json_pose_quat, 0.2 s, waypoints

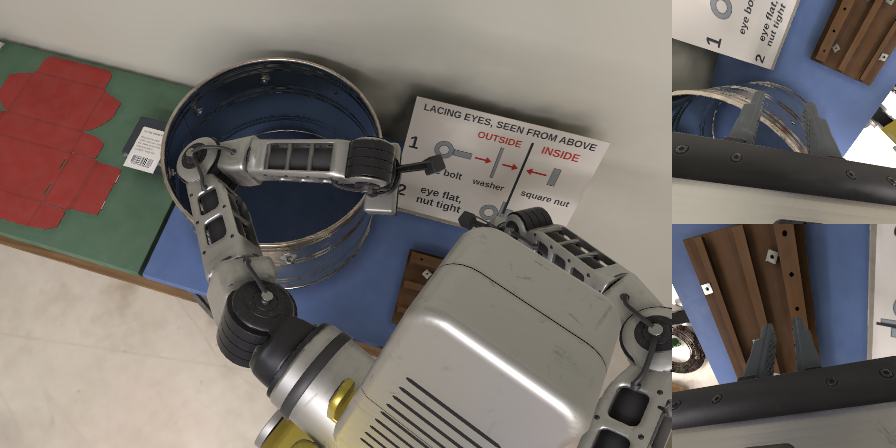R 456 42 120, -9 15 -98, 91 42 -2, 20. L 389 234 309, 37 -3 -93, -79 -53 -30, 42. Base. Camera -7 46 1117, 32 25 -91, 64 -77 1
{"right": {"position": [0.456, 0.042, 0.120], "rotation": [0.080, -0.539, -0.838, -0.037], "gripper": 0.020}, "left": {"position": [0.389, 0.234, 0.309], "rotation": [0.080, -0.858, 0.477, -0.171], "gripper": 0.042}, "base": [0.000, 0.000, 0.000]}

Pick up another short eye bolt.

{"right": {"position": [0.488, 0.009, 0.098], "rotation": [0.016, -0.548, -0.836, -0.008]}, "left": {"position": [0.400, 0.189, 0.307], "rotation": [0.098, -0.817, 0.539, -0.182]}}
